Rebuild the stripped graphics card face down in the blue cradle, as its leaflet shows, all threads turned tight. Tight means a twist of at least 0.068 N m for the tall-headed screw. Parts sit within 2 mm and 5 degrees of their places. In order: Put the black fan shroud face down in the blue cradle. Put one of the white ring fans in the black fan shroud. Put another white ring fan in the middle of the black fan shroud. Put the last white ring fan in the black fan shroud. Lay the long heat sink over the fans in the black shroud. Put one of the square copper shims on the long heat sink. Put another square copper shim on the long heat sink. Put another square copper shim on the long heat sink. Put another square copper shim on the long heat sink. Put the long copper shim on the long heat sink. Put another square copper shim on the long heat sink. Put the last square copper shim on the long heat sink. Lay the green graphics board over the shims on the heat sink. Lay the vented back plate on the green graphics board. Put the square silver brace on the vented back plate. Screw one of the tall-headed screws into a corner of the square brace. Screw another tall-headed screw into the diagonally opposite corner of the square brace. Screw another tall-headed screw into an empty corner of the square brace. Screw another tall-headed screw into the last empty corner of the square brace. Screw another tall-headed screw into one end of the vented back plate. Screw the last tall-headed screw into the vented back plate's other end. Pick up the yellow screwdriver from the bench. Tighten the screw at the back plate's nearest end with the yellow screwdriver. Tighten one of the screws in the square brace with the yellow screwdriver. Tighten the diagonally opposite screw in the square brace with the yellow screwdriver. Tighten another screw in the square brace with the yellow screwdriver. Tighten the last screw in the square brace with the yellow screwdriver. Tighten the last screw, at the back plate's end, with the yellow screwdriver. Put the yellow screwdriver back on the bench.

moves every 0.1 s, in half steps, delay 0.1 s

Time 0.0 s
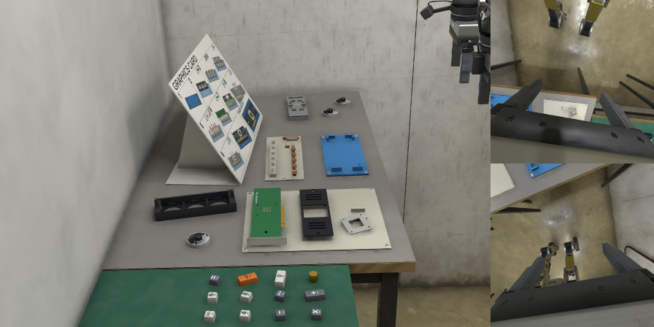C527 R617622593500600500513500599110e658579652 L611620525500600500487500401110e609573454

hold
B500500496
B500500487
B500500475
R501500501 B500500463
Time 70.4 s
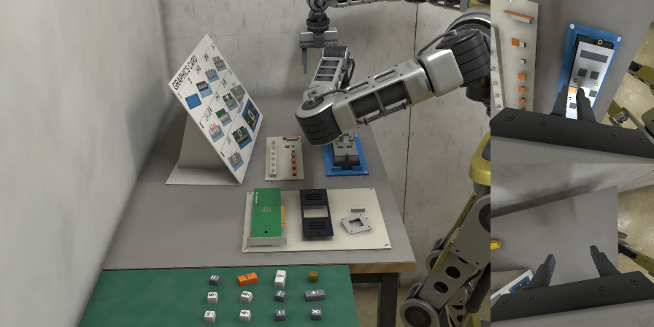C527 R544651693500600500600500497067e616591694 L546666604500600500600500496017e530621534

L447482482500498500500
L424496476
L416508473
L419514473
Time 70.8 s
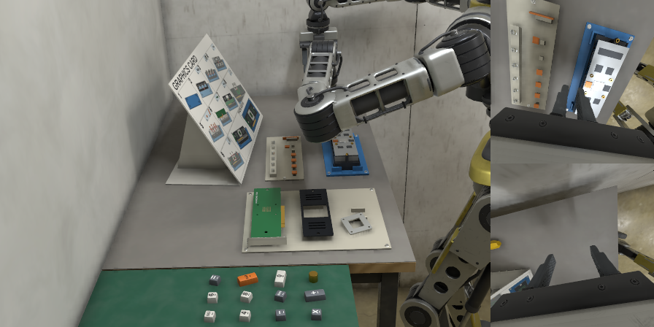C527 R544651693500600500600500497067e616591694 L538662601500600500600500497017e529617529

L428514477
L445510483
L465506489
L480504494
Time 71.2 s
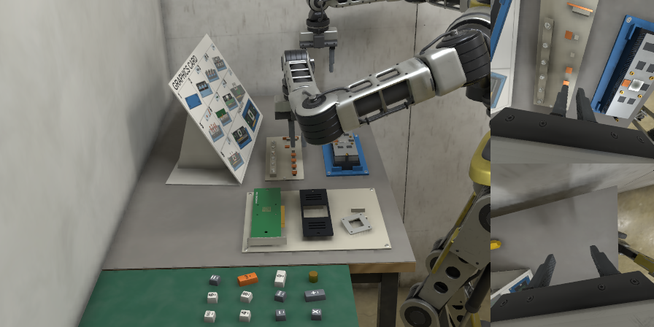C527 R544651693500600500600500497067e616591694 L520665596501600500600499497017e529616524

hold
hold
hold
hold
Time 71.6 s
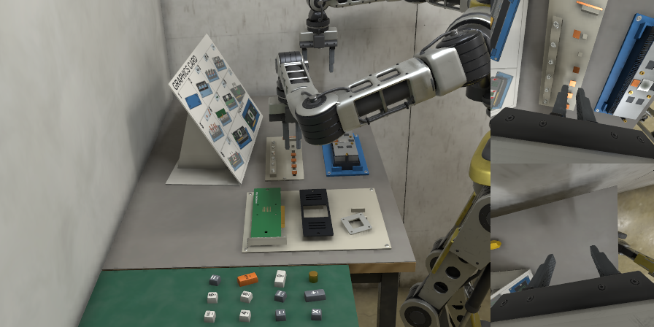C527 R544651693500600500600500497067e616591694 L518666595500600500600500497017e529616524

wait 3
L500508500500502500503
L501518499500504500500
L501522499
L500522500500502500500
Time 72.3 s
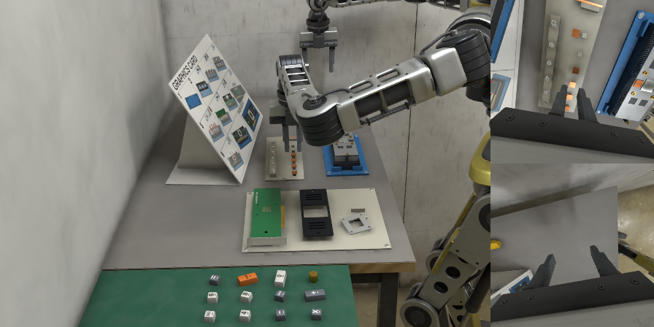C527 R544651693500600500600500497067e616591694 L518668595500600500600500495020e529616523

L500522500
L500522500
L500520500
L500518500
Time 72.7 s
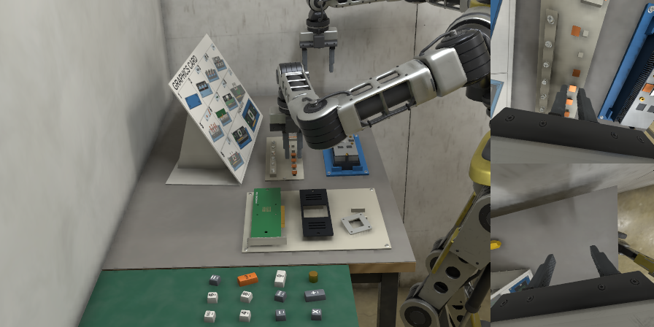C527 R544651693500600500600500497067e616591694 L518673595500600500600500494020e530618523

hold
L500504500
hold
L500500500
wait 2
L500500500500500500480
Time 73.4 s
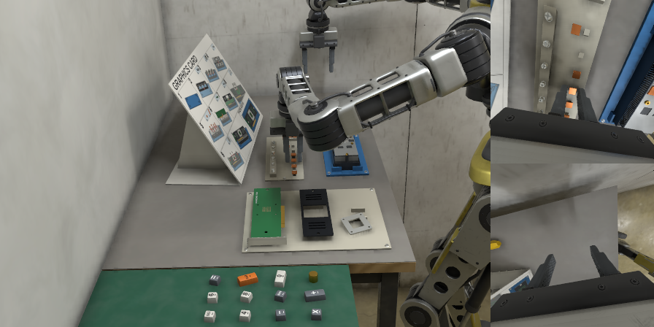C527 R544651693500600500600500497067e616591694 L518675595500600500600500494020e530619523

hold
hold
hold
L500492500
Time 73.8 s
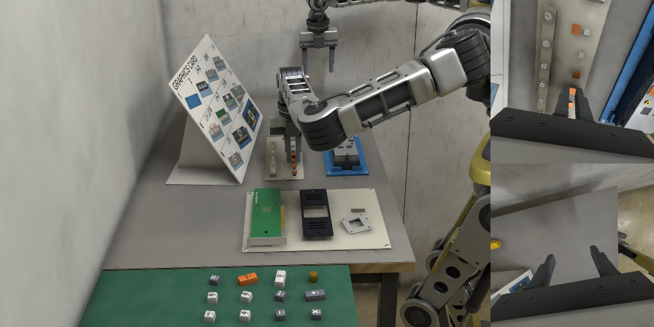C527 R544651693500600500600500497067e616591694 L518675595500600500600500494012e530619523

L500478500
L515464505
L545456510
L570458516
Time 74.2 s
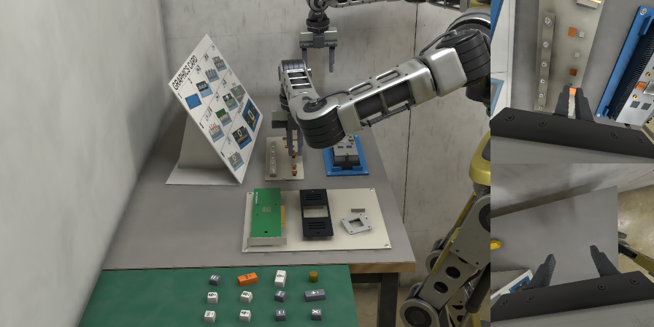C527 R544651693500600500600500497067e616591694 L521670595500600500600500495012e529618523

L586468520499498501500
L593478522
L594482521499498499500
L587486519
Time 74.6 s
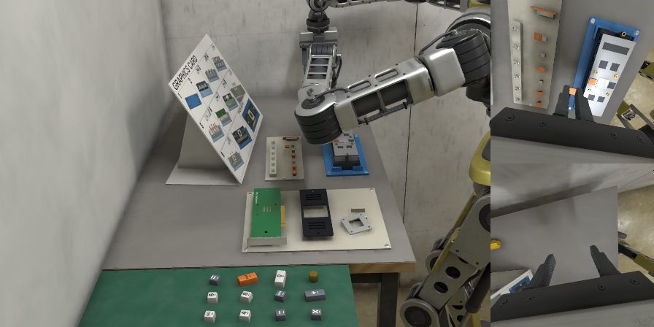C527 R544651693500600500600500497067e616591694 L539663600499600500600501496012e529618528

L576492519e496496540
Re499492499 L558498514e494486531
L537500509
L521500505
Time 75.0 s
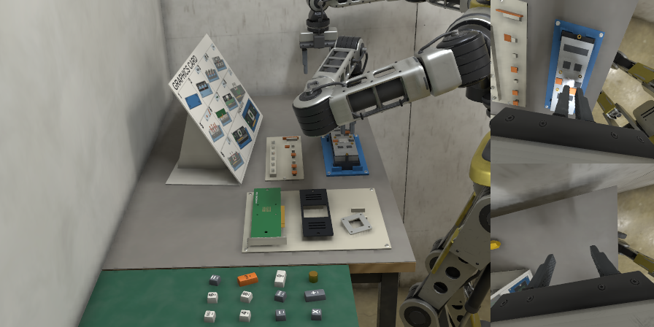C527 R544651693500600500600500497067e616591694 L554661603500600500600500496012e528617536

hold
hold
hold
L499500501500498500500
hold
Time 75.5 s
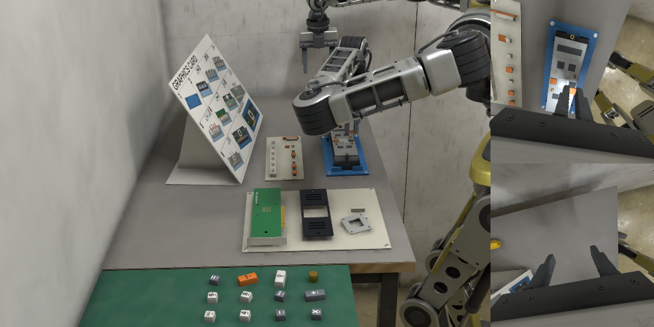C527 R544651693500600500600500497067e616590694 L556661603500600500600500496012e528617538

L500500500
hold
hold
L500512500
L500524500
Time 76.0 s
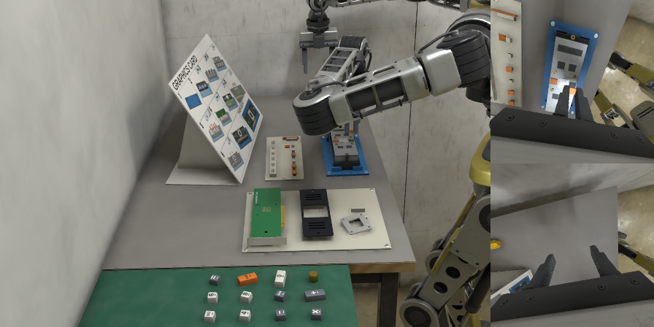C527 R544651693500600500600500497067e616590694 L556662604500600500600500497012e528617538

L500526500
L500520500
L500512500
hold
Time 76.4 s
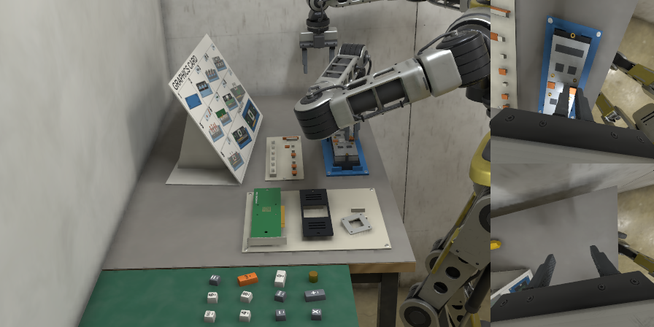C527 R544651693500600500600500497067e616590694 L556667604500600500600500497012e529620537

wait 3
L499500499
L499500499497500500500
hold
hold
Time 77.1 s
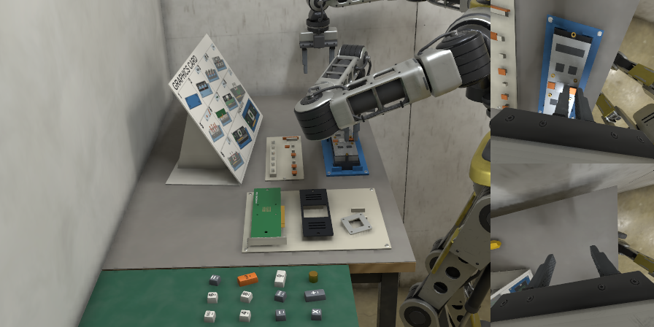C527 R544651693500600500600500497067e616590694 L556667603500600500600500497012e529620537

hold
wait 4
L500500500500500500510
L500500500500500500505
hold
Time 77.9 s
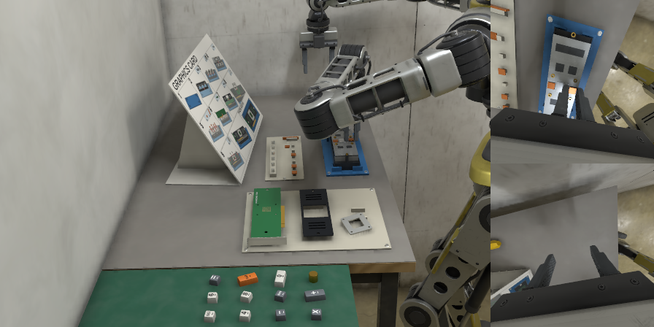C527 R544651693500600500600500497067e616590694 L556667603500600499600500497022e529620538

hold
L500494500
L499482499
L480476500
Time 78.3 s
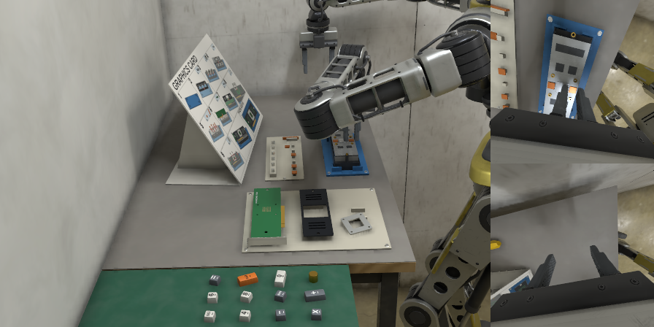C527 R544651693500600500600500497067e616590694 L556666603500600499600500497017e529620538

L449478499500502500500
L425490500
L414502499501502501500
L410510498501502501500
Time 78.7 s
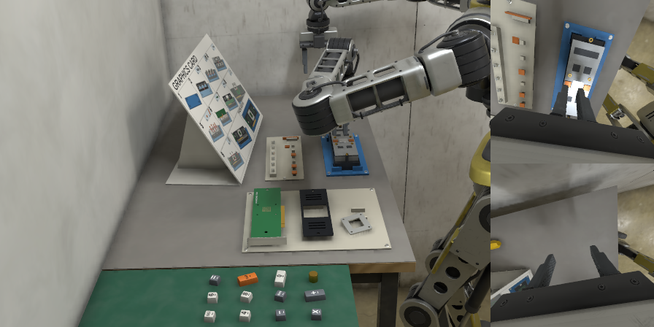C527 R544651693500600500600500497067e616590694 L546662603500600499600500496017e528616535

L410512498
L417512499501502499500
L428510500
L446508499501502501500
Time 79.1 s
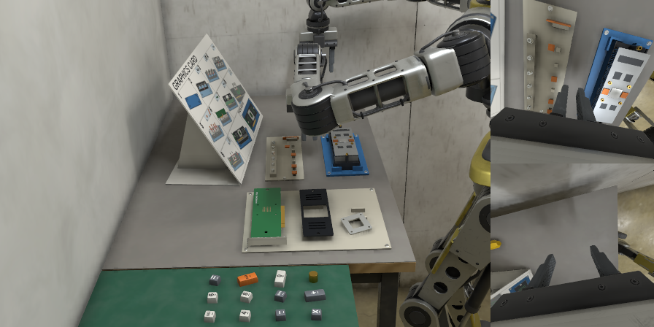C527 R544651693500600500600500497067e616590694 L529664603500600499600500495017e527614531

L466504499
L483502500
hold
hold
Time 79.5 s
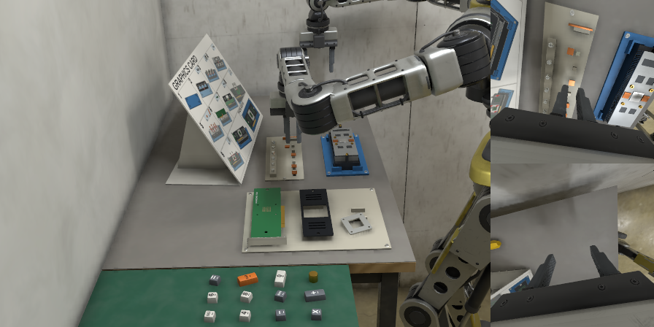C527 R544651693500600500600500497067e616590694 L519666603500600500600500493017e527614531

hold
hold
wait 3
L500510500500498500503
L500518500
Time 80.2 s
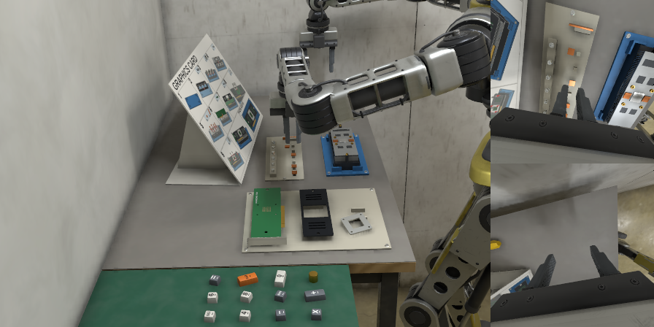C527 R544651693500600500600500497067e616590694 L519666603500600500600500493017e527614531

L500522500500498500500
L499520501
L500520500
L500522500
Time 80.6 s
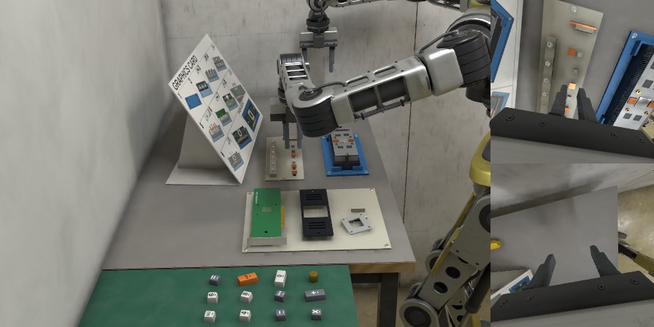C527 R544651693500600500600500497067e616590694 L519670603500600500600500495020e528615531

L500522500
L500518500
L500510500
hold
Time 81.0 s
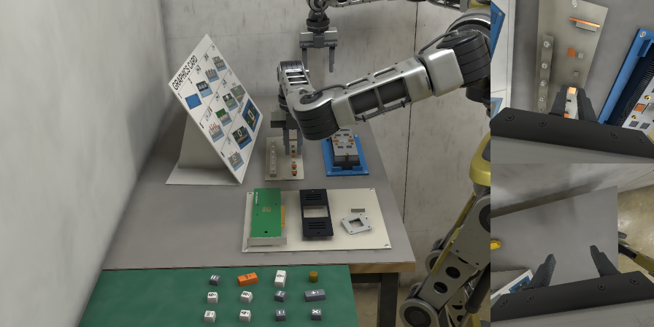C527 R544651693500600500600500497067e616590694 L519674603500600500600500495020e528617531

hold
L500500500
hold
hold
L500500500500500500480
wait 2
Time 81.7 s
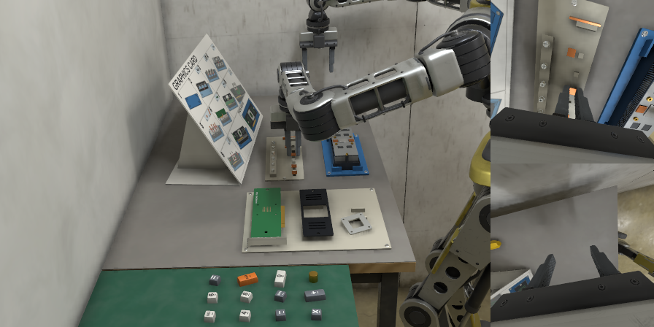C527 R544651693500600500600500497067e616590694 L519675603500600500600500495012e528617531

hold
L500490500
L500474500
L517460506
L545452515
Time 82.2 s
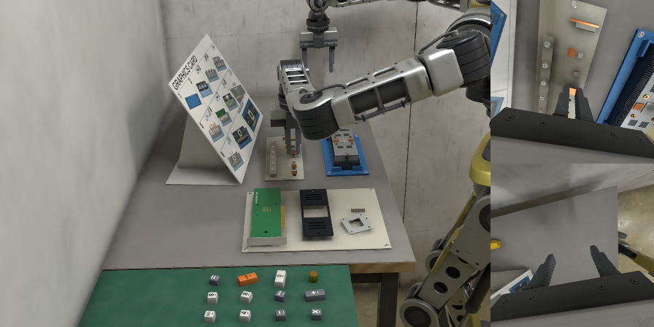C527 R544651693500600500600500497067e616590694 L519672603500600500600500495012e528616531

L574456526500498500500
L591470532
L593484531
L584490527
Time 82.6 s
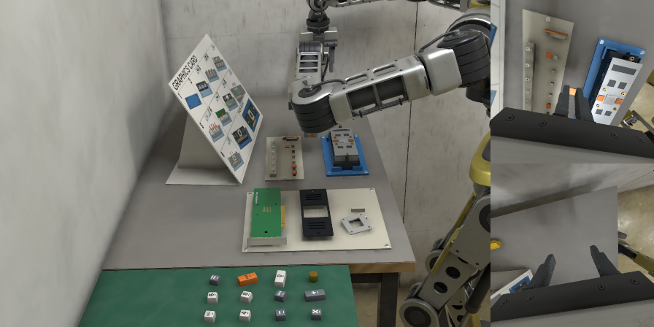C527 R544651693500600500600500497067e616590694 L533664608499600500600501496012e527615536

L566492523
L545494515
L524496508
hold
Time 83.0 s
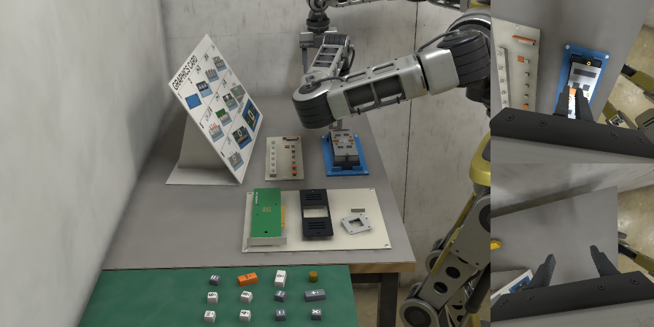C527 R544651693500600500600500497067e616590694 L547662612499600500600501496012e528616544

hold
hold
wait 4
L500512500500498500500
L500524500
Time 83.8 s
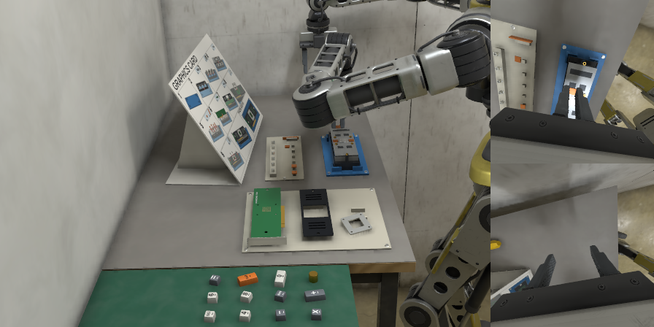C527 R544651693500600500600500497067e616590694 L549661613500600500600500496012e529616544

L500528500
L500522500
L500512500
hold
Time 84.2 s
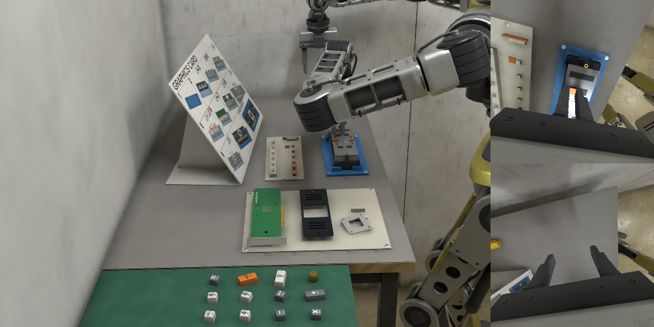C527 R544651693500600500600500497067e616590694 L549667613500600500600500497012e529619544

hold
hold
hold
L500500500500500500510
L500500500500500500505
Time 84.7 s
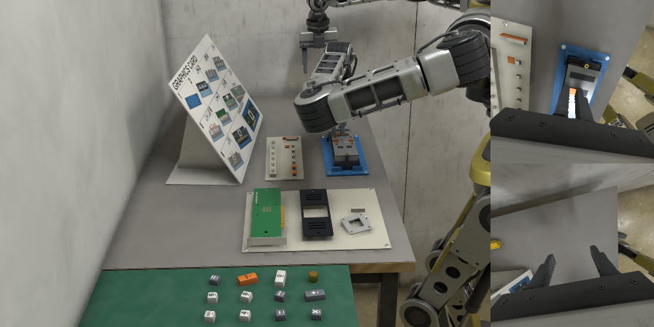C527 R544651693500600500600500497067e616590694 L549667613500600500600500497012e529619544

hold
hold
L499492499
L497480497
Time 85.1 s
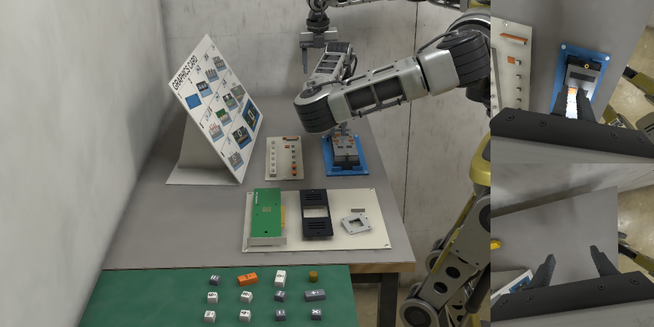C527 R544651693500600500600500497067e616590694 L549667613500600500600500497017e529619544

L482474487
L458480465
L439492448
L429504440
